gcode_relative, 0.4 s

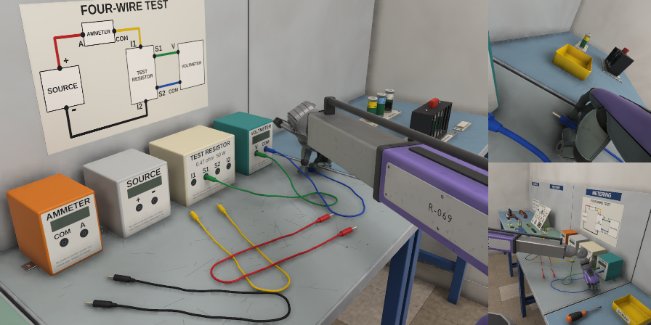R 456 -737 -1, 17 -6 -98, -47 -88 -3, 6, tips 18 29 104, 18 63 105, 7 36 87, -9 31 79, -18 32 70. Base. Camera 304 426 532, 26 -88 -40, -96 -28 0

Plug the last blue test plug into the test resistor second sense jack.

G91 G1 X0.1 Y0.2 Z-2.7 A0.0 B0.0 C0.0 S0.0
M100 (thumb) 0.1 4.6 0.1
M100 (index) 1.4 -5.3 -0.9
